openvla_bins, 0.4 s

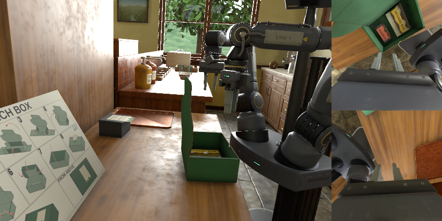R 206 -105 1158, -5 96 26, -95 -12 27, 30. L 205 -7 784, -5 96 26, 60 -18 78, 30. Base. Camera 419, 5 -96 -26

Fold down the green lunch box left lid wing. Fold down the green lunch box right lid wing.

129 128 127 127 128 127 70 129 129 127 128 128 128 69 126 184 110
